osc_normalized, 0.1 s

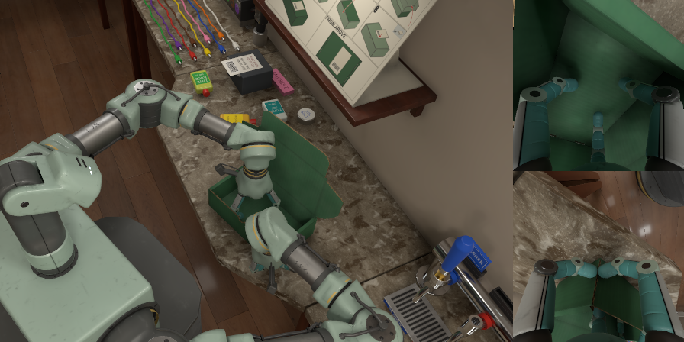R 440 -112 20, 27 6 -96, -26 96 -1, 8, tips 0 -11 127, 8 4 127, -13 9 131. L 517 43 16, 1 0 -100, 54 84 0, 69, tips 0 42 146, 35 -22 144, -38 -23 145. Base. Camera -51 -444 1075, 48 41 -77, 71 -70 7

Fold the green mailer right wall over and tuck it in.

[0.000, 0.000, 0.000, 0.000, 0.000, 0.000, 1.00, 0.000, 0.000, 0.000, 0.000, 0.000, 0.000, 0.001, -0.006, -0.008, 0.001, -0.002, 0.014, 0.000, 0.000, 0.000, 0.15, 0.000, -0.048, -0.016, -0.054, 0.033, -0.022, 0.043, 0.024, -0.006, 0.000, 0.000, 0.000]
